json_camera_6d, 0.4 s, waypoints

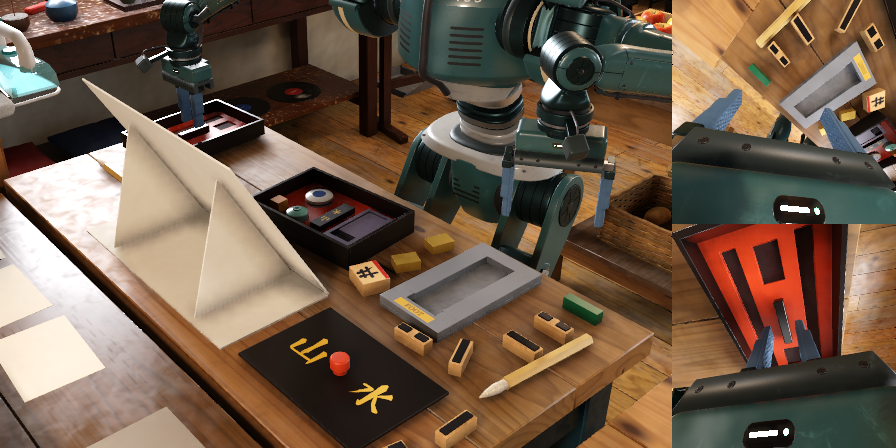R -290 -213 1725, 2 86 51, -69 -36 63, 31. L 290 -18 1146, 2 86 50, -96 -13 26, 110. Base. Camera 745, -2 -86 -51
{"right": {"position": [-0.290, -0.213, 1.725], "rotation": [-0.725, 0.367, -0.583, -0.688, -0.357, 0.631], "gripper": 0.031}, "left": {"position": [0.290, -0.018, 1.146], "rotation": [-0.285, 0.489, -0.825, -0.958, -0.126, 0.256], "gripper": 0.110}, "base": [0.000, 0.000, 0.000]}

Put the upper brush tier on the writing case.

{"right": {"position": [-0.290, -0.191, 1.738], "rotation": [-0.725, 0.366, -0.584, -0.688, -0.358, 0.631], "gripper": 0.031}, "left": {"position": [0.290, -0.018, 1.146], "rotation": [-0.285, 0.489, -0.825, -0.958, -0.126, 0.256], "gripper": 0.110}, "base": [0.000, 0.000, 0.000]}
